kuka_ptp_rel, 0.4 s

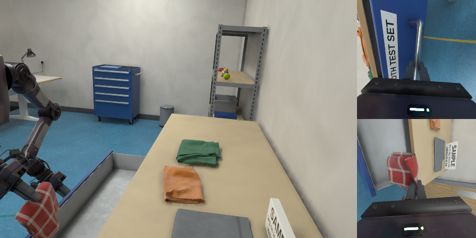R joints -21 46 -21 141 6 -59 -46, 433 -167 944, 76 11 -64, 64 -1 77, 5. L joints 1 46 -89 101 64 -31 -48, 320 178 700, 79 0 -61, -61 0 -79, 14. Torso joints 746. Base. Camera 920 -740 1417, -12 95 -29, 99 14 6

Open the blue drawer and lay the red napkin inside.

R: GRIP(0.0)
L: PTP_REL {A1 -1.11, A2 -0.30, A3 -0.57, A4 -0.29, A5 1.76, A6 1.42, A7 -0.45}
L: GRIP(0.1)
